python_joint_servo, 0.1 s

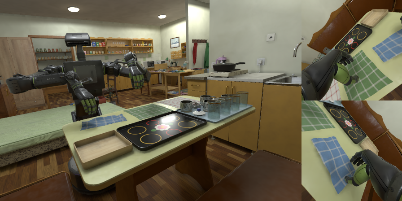R joints 80 36 -84 110 53 -70 54, 501 -61 79, 1 -1 -100, 92 40 1, 51, tips 15 14 124, 21 80 125, 4 80 125, -12 80 122, -27 82 109. L joints 58 52 -34 120 58 -99 41, 472 249 177, -1 0 -100, -100 8 1, 52, tips 15 -14 124, 21 -81 125, 4 -81 125, -13 -81 122, -28 -83 109. Torso joints 290. Base. Camera 1454 -180 328, -85 47 -23, 50 86 -7
right.servo_j([1.403, 0.632, -1.461, 1.922, 0.922, -1.222, 0.944])
right.gripper.move(0.051)
right.move_thumb(0.015, 0.014, 0.124)
right.move_index(0.021, 0.080, 0.125)
right.move_middle(0.004, 0.080, 0.125)
right.move_ring(-0.012, 0.080, 0.122)
right.move_little(-0.027, 0.082, 0.109)
left.servo_j([1.006, 0.913, -0.586, 2.089, 1.020, -1.729, 0.717])
left.gripper.move(0.052)
left.move_thumb(0.015, -0.014, 0.124)
left.move_index(0.021, -0.081, 0.125)
left.move_middle(0.004, -0.081, 0.125)
left.move_ring(-0.013, -0.081, 0.122)
left.move_little(-0.028, -0.083, 0.109)
torso.move(0.290)
base.move(0.000, 0.000, 0.000)

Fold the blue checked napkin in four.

right.servo_j([1.387, 0.626, -1.464, 1.949, 0.856, -1.308, 1.090])
right.gripper.move(0.050)
right.move_middle(0.004, 0.079, 0.125)
left.move_index(0.022, -0.080, 0.125)
left.move_middle(0.004, -0.080, 0.125)
